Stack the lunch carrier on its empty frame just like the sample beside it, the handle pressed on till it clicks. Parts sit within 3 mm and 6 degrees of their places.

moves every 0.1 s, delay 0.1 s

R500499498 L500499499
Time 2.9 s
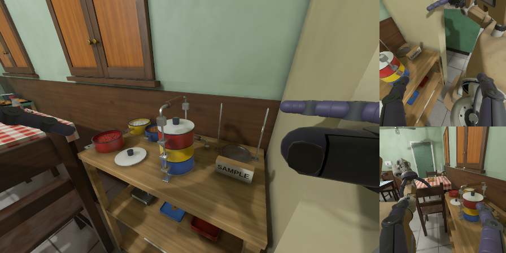C524 R523509275416510554555513583126t500426646i500574647e623536227 L454522277582557505503505400126t500575646i500426647e369537279 E530524

R500498498 L500498498
R500495498e500498500 L500495498e500496499
R500492498e499494499 L500492498e499492499
R500488498e499491499 L501489498e499489499
R500485498e499489498 L501486498e499486499
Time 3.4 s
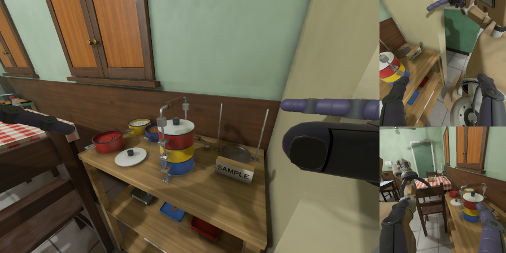C524 R523509276416511554555513583126t500426646i500574647e623536227 L454522277582557505503504400126t500575646i500426647e369537278 E530524

R501483499e499486498 L500482499e499483498
R500479498e499482497 L500478498e498479497
R500477498e498480497 L500477498501500500500e498477496
R500474498501500500500e498478497 L500474498e498475493
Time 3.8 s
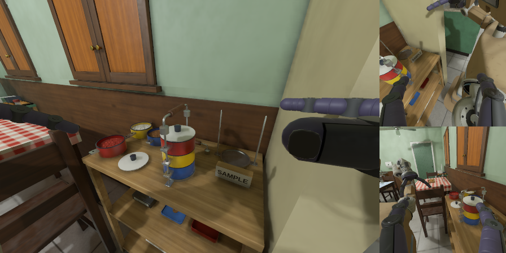C524 R524509277416511554555513583126t500426646i500574647e623536227 L455522278582557505503504400126t500575646i500426647e369537279 E530524

R500473499e498477498 L500472499e498474490
R501476499e498479498 L501476499e498477493
R501477498e498479498 L501477498e498478497
R500477498e499479497 L500477498e499478499
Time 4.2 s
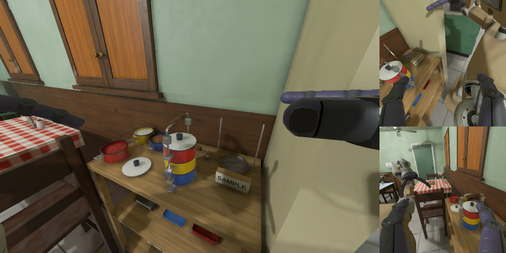C524 R525507279416510554555512583126t500426646i500574647e623535228 L456520280582557505503505400126t500575646i500426647e369535277 E530524

R500479498e499480498 L500478499e499479499
R501479498e499481498 L501479499e499480499
R501477499e499480498 L501478498e499479497
R501480499e499481498 L500480498e499480498
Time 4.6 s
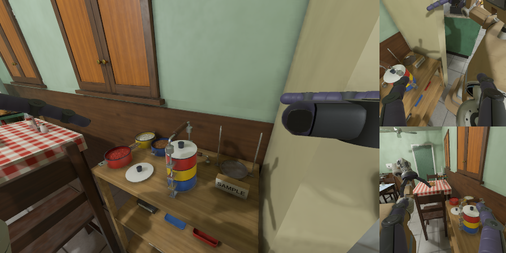C524 R526508280416510554555512583126t500426646i500574647e624536229 L457521282582557505503505400126t500575646i500426647e370535278 E530524

R500480498e499481498 L500479498e499480499
R500479498e499480498 L501478499e499479499
R500477499e498479499 L501477499e499478497
R501480499e499482499 L500480498e499480499
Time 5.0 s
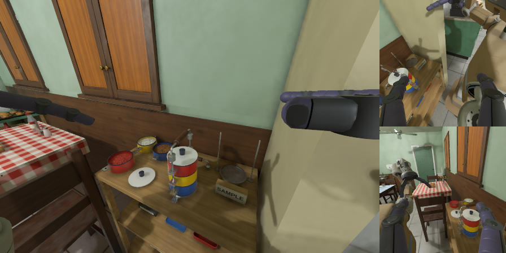C524 R527508282416510554555512583126t500426646i500574647e624536229 L458521283582557505503505400126t500575646i500426647e370535278 E530524

R501479498e499480499 L500479498e499479499
R501476498e499478498 L500476499e499477498
R500476498e499478498 L501476499e499477497
R500478499e499480499 L501478498e499478498
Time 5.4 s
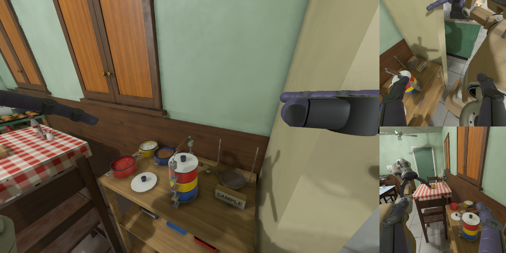C524 R528508283416510554555512583126t500426646i500574647e624537230 L459521285582557505503505400126t500575646i500426647e371535279 E530524

R501479499e499480499 L501479498e499479500
R501477499e499478498 L500477499e499477500
R501476498e499477498 L500475499e499476499
R501476498e499477499 L500475498e499475498
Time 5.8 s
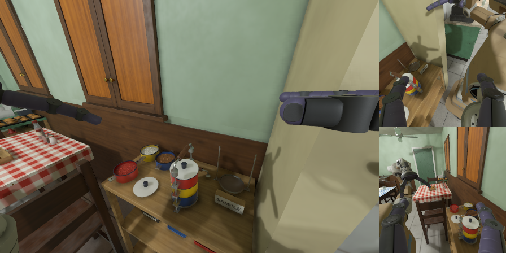C524 R528508284416510554555512583126t500426646i500574647e625537230 L460521286582557505503505400126t500575646i500426647e371535279 E530524

R501476498e499477499 L501476498e499476498
R500475499e499476499 L501475498e499476498
R500476499e499477499 L501476498e500477499
R501480498e499481499 L500480499e500480501
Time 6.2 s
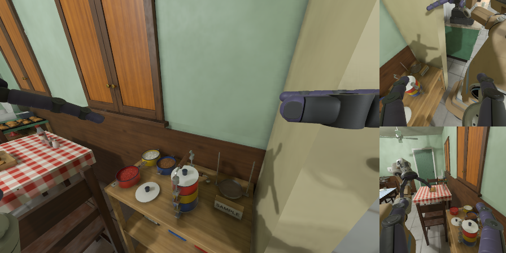C524 R529508285416510554555512583126t500426646i500574647e625537230 L460521287582557505503505400126t500575646i500426647e371534279 E530524

R501479498e499480499 L500478499e500479499
R500478498e499480500 L500478498e499479498
R500479498e499480500 L501479498e499480500
R501477498e500478499 L501477498e500478501
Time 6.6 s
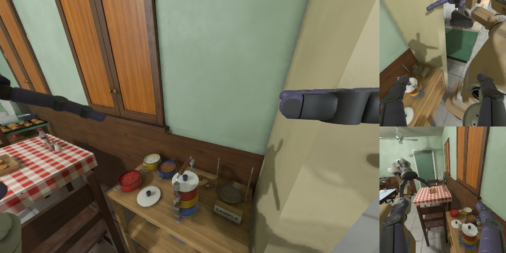C524 R529508286416510554555512583126t500426646i500574647e625537231 L460521287582557505503505400126t500575646i500426647e371534279 E530524

R501477498e500478499 L501476499e500477500
R501477498e499479500 L500477498e500478499
R500478498e499480500 L500478498e500479499
R500479498e499480500 L501479498e500480499
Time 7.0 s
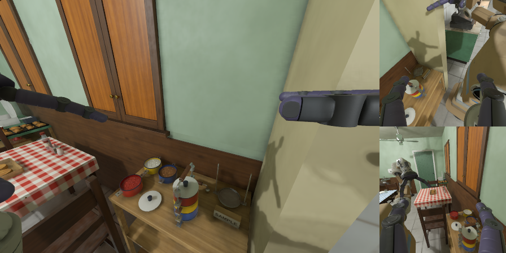C524 R530509287416510554555512583126t500426646i500574647e625538231 L461521288582557505503505400126t500575646i500426647e371534280 E530524

R501480498e500481499 L501480499e500481500
R501481498e500481500 L500481498e500481500
R501480498e500481500 L500480498e500481501
R500480498500500500500e500480500 L501480498e500480502
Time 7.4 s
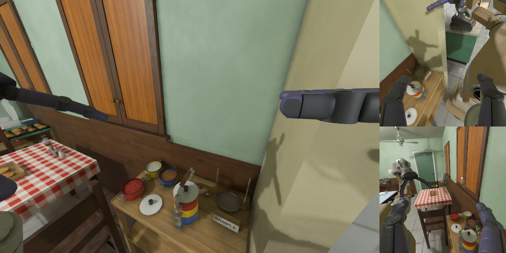C524 R530509287416510554555512583126t500426646i500574647e625538231 L461521288582557505503505400126t500575646i500426647e371534280 E530524

R500483499e501482499 L501482498e500482505
R501487498e501487499 L500486498e500486504
R501489498e500490500 L500489498e500491501
R501492498 L501493498e500494499
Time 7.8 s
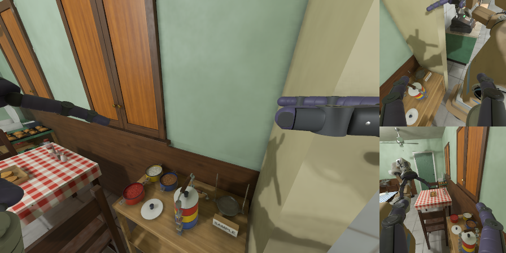C524 R530511287416510554555512583126t500426646i500574647e626539231 L461524289582557505503505400126t500575646i500426647e371536281 E530524

hold
hold
hold
B499501497
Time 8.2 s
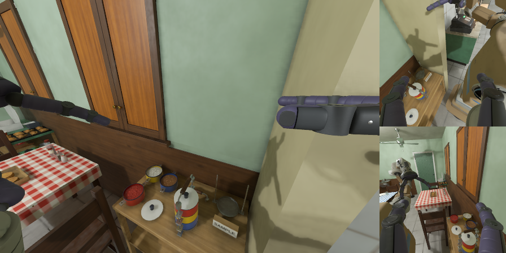C524 R530510287416510554555512583126t500426646i500574647e626539231 L461523289582557505503505400126t500575646i500426647e371535281 E530524

B497504489
B494510476
B491515463
B488520451
